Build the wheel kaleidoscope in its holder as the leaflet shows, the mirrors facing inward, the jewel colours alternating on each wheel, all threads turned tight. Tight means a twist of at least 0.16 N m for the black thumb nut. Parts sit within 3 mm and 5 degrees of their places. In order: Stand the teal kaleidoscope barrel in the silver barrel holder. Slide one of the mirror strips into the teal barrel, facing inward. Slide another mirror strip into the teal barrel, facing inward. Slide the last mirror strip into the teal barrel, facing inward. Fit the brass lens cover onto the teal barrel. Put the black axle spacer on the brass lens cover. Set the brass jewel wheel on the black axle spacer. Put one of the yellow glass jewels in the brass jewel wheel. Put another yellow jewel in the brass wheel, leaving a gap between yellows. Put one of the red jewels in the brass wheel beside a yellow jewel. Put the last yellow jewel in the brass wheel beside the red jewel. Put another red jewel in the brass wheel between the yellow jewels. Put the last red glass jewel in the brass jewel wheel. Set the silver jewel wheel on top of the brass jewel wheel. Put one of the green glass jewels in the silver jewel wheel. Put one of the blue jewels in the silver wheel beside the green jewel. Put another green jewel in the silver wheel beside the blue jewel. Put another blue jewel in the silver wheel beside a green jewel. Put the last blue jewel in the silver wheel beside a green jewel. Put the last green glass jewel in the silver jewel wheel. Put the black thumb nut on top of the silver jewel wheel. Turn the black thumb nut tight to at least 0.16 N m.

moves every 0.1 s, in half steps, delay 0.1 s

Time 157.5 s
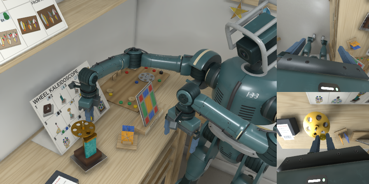C536 R464728507500600499528501596021e508685566 L553704453501600500431500573110e614665412

R507540498
R507534498
R504526499
R502518499
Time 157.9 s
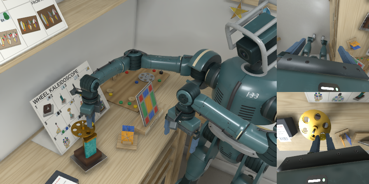C536 R465735507500600499528501596021e509688567 L553704453501600500431500573110e614665412

R500512500
R500506500
R500502500
hold
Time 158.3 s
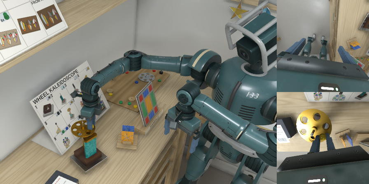C536 R466738507500600499528501596021e509689567 L553704453501600500431500573110e614665412

hold
R500496500
R500494500
R500494498
hold
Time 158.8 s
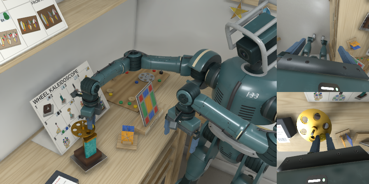C536 R466738507500600499528501596021e509689567 L553704453501600500431500573110e614665412

R500502498
R500508498
hold
hold
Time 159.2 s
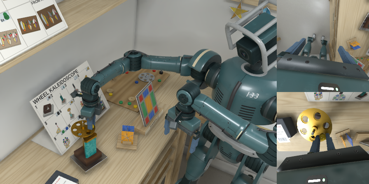C536 R466738506500600499528501596021e509689567 L553704453501600500431500573110e614665412

hold
R500500500500500500510
R500500500500500500505
hold
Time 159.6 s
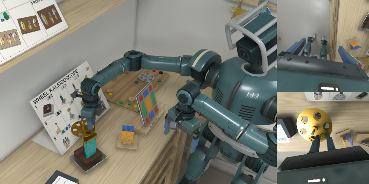C536 R466738506500600499528501596027e509689567 L553704453501600500431500573110e614665412

hold
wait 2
R500490502
R499474504
R503468528498508500507
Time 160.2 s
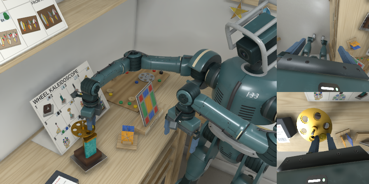C536 R466738506500600499528501596026e509689567 L553704453501600500431501573110e614665412

R508476568498518500500
R511486604500526500500
R514490619500530500500
R513494623500530498500
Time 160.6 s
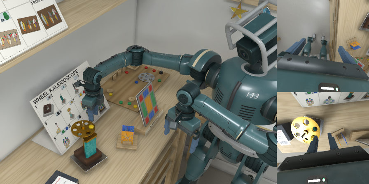C536 R467732520500600498539502592033e512687579 L553704453501600500431500573110e614665412

R513500623500528498500
R515506623500530500500
R515512623500534500500
R513516623500534498500
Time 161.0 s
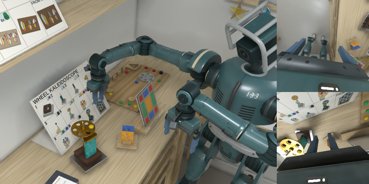C536 R471732547499600498559502580033e524684600 L553704453501600500431500573110e614665412

R513518621500532498500
R513520623502532500500e561484552
R513520621502532500500e557488543
R513520621500532500500e555486536
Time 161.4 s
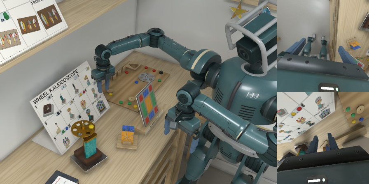C536 R474736574499600498578501563033e538680613 L553704453501600500431500573110e614665412

R513520621500530500500e552488531
R513520623500530500500e542490523
R511518620500530500500e535492517
R513520606502530500500e528498513
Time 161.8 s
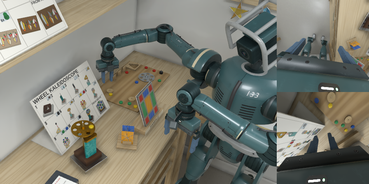C536 R477741601499600498591502542033e549677620 L553704453500600500431500573110e614665412

R510526585502528500500e518502509
R507536562500518500500
R502548540500508500500
R501556521
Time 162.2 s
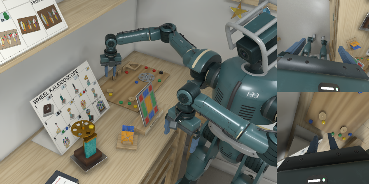C536 R479747620499600498597502524033e553677622 L553704453500600500431500573110e614665412

R500560506
R500560502
R500562500
R500562500
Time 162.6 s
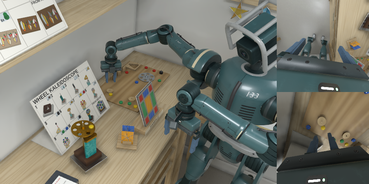C536 R479760623499600498597502523033e550679621 L553704453501600500431500573110e614665412

R500560500
R500550498
R500534498
R500520500
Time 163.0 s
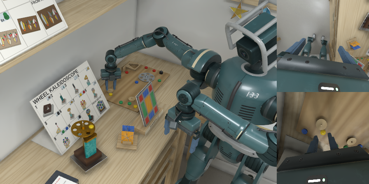C536 R479773623499600499597502523033e545682618 L553704453501600500431500573110e614665412

hold
hold
hold
hold
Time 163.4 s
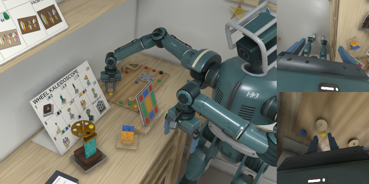C536 R479775623498600499597502523033e544682617 L553704453501600500431500573110e614665412

hold
R502512500
R502526500
R500528500
R498522500500498498500
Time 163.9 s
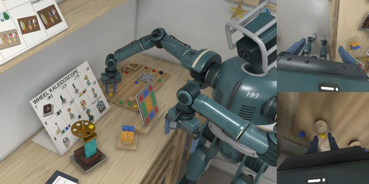C536 R480779623499600499597502523033e543683617 L553704453501600500431500573110e614665412

R500512500
R500506498500500500500
hold
hold
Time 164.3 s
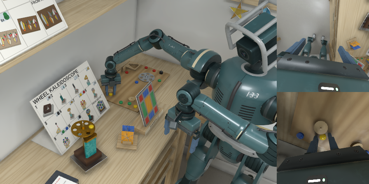C536 R479782623499600499597501523033e540684615 L553704453501600500431500573110e614665412

R500500500500500500484
hold
hold
hold
hold
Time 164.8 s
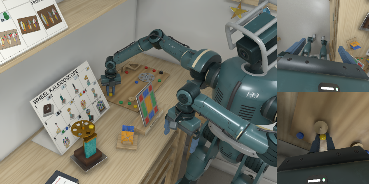C536 R479782623499600499597501523021e540684615 L553704453501600500431500573110e614665412

R500500502500500500494
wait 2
R500484500
R500464500e524496518
R500434498
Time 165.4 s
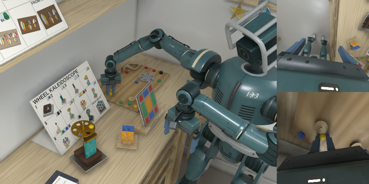C536 R479779623499600499597501523021e541683615 L553704453501600500431501573110e614665412

R500406500
R502390500
R500382498
R495384486
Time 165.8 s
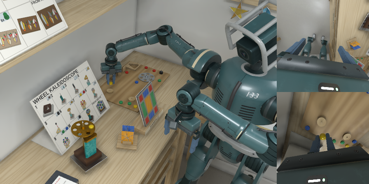C536 R480758623499600499597502523021e550680621 L553704453501600500431501573110e614665412

R492392467
R484420432
R475450403
R470468387
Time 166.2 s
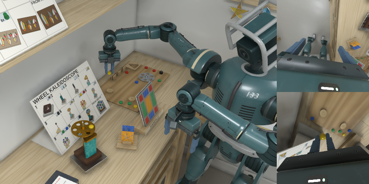C536 R477737613499600499597501524021e552676621 L553704453501600500431501573110e614665412

R469474383
R471474384
R471474384
R471474386
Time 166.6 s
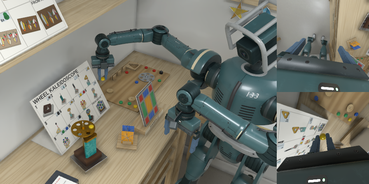C536 R470731587500600499597501524021e541678616 L553704453501600500431501573110e614665412

R469474385
R469474385
R471476386
R471478386e439514423
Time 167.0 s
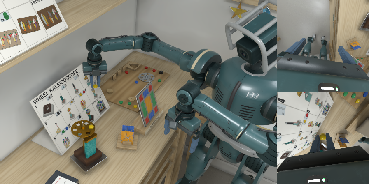C536 R464725562500600499597500524021e527683604 L553704453501600500431501573110e614665412

R471482386e444508418
R469490383e449502409
R469498383
R470502387
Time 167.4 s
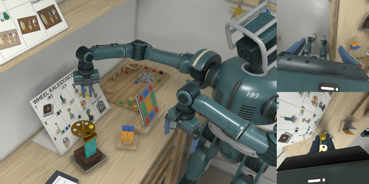C536 R457722536501600499597500524021e515685585 L553704453501600500431501573110e614665412

R474506397500500502500
R479510412
R483516436
R490520465
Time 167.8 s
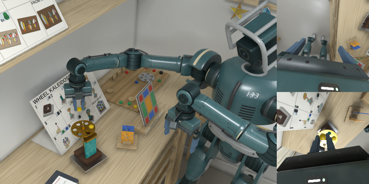C536 R451723515500600499597500524021e508685564 L553704453501600500431501573110e614665412

R497520489
R500514500
hold
hold
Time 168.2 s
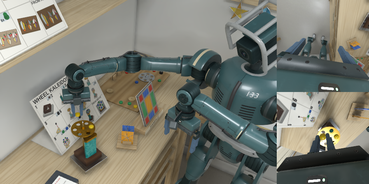C536 R450727512500600499597500524021e507687559 L553704453501600500431501573110e614665412

hold
hold
R500512498
R501524496
R501534494
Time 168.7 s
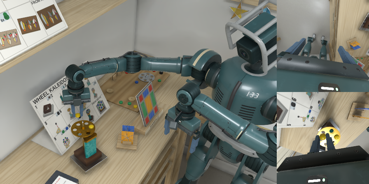C536 R450728512500600499597501524021e507687559 L553704453501600500431500573110e614665412

R502540492
R502534492500502500500
R501526496
R500518498
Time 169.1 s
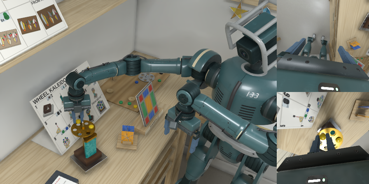C536 R451736511500600499597500523021e508690559 L553704453501600500431500573110e614665412

R500512498
R500506500
R500502500
hold
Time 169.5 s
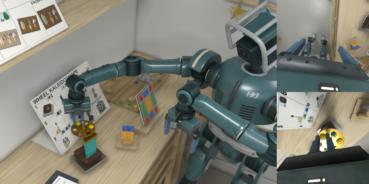C536 R451738510500600499597500523021e508691559 L553704453501600500431500573110e614665412

hold
R500500500500500500510
R500500500500500500505
hold
hold
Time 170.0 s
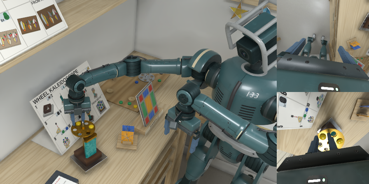C536 R451738510500600499597500523028e508691559 L553704453501600500431500573110e614665412

hold
hold
R500492502500500500507
R500476506
R504474532
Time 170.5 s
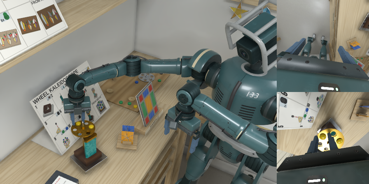C536 R451737511500600499597500523033e508691559 L553704453501600500431501573110e614665412

R510488577502500500500
R514498611e519490597
R515500623502500500500
R516500626
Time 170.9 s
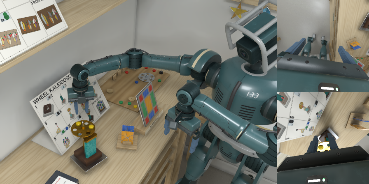C536 R453734529499600500597501523033e510689572 L553704453501600500431500573110e614665412

R516500626502500499500
R516500626
R516500626502500500500
R517500624504500501500
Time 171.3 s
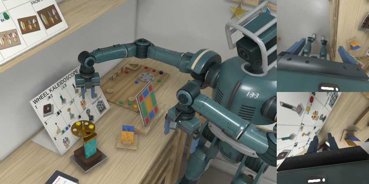C536 R457735557499600501597501523033e519687593 L553704453501600500431500573110e614665412

R520498625
R527500622502500500500
R535500622502500500500
R544500620504500499500e567476554
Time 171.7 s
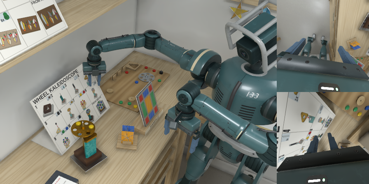C536 R463735584498600503597501523033e531681608 L553704453501600500431500573110e614665412

R551500616
R557500611502500500500
R558500613502500500500
R557498611502500500500
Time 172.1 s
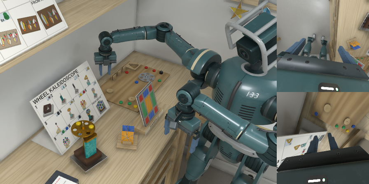C536 R475735609497600505597502523033e547675619 L553704453501600500431500573110e614665412

R557498611e562492526
R559502612504500501500
R561504610
R566508607
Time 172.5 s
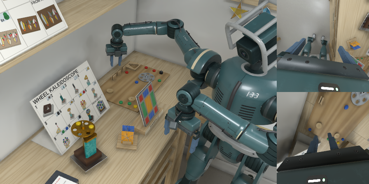C536 R488735634496600507597502523033e562672625 L553704453501600500431500573110e614665412

R572518600502500499500
R578526594504500499500
R583532587
R586538583502500500500
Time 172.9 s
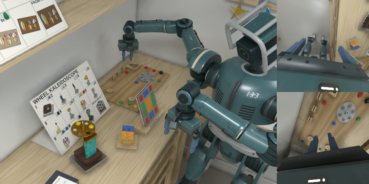C536 R504740656496600508597502523033e574672627 L553704453501600500431500573110e614665412

R587540581504500501500e556526506
R587538581
R587538581
R587538579502500500500
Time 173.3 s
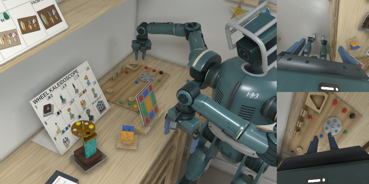C536 R524749673496599510597502523033e586677629 L553704453501600500431500573110e614665412

R585538579504500501500
R575538570
R562538557
R543540542
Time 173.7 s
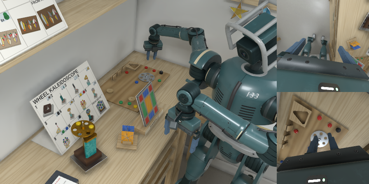C536 R542758689495599511597502523033e592684629 L553704453501600500431500573110e614665412

R528546528
R517554516
R506558508
R501552502
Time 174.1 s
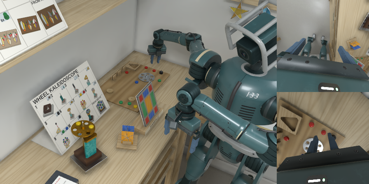C536 R548770695495599511597502523033e590692628 L553704453501600500431500573110e614665412

R500536500
R500520500502500500500
hold
hold
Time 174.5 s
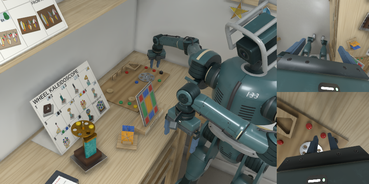C536 R548777695495599512597502523033e587698627 L553704453501600500431500573110e614665412

hold
R500500500
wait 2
R500512500
R499524498
R499528498
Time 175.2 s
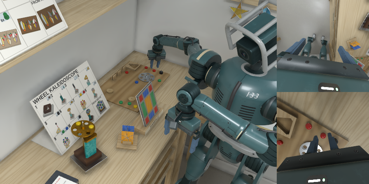C536 R548778695495599512597502523033e587699627 L553704453501600500431500573110e614665412

R500524500
R500514500
R500506500
hold
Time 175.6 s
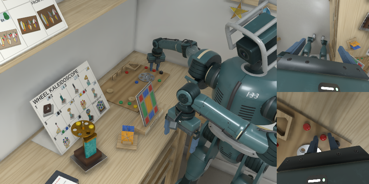C536 R548783694495599512597502523033e585702627 L553704453501600500431500573110e614665412

R500502500
R500500500500500498484
R500500500
hold
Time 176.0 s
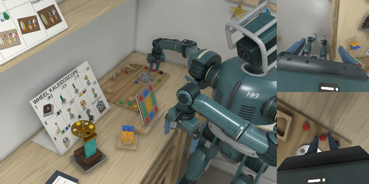C536 R548783694496599513597501523027e585702627 L553704453501600500431500573110e614665412

hold
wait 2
R500484500500500500494
R497468495
R483456471
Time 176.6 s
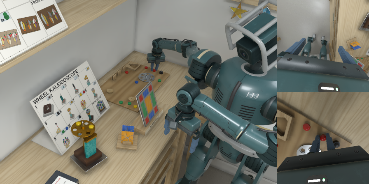C536 R548782694496599513597501523021e586701627 L553704453501600500431501573110e614665412

R461452441e537448509
R446456419e530442505
R439462406e518448502
R436466402e499440504
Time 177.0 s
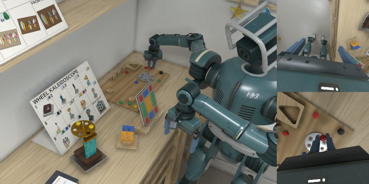C536 R540772683496599513597501523021e593691628 L553704453501600500431501573110e614665412

R436468400e483438502
R435466397e477450501
R436466402498500501500e473464500
R436466402e465470500
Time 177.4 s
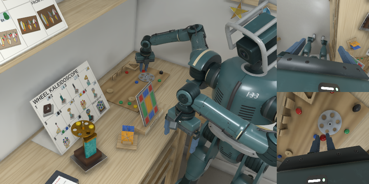C536 R526763662496599513597501523021e591678628 L553704453501600500431501573110e614665412

R436466402e461476499
R438466400e459484498
R441466399e453488497
R446464396e450492496
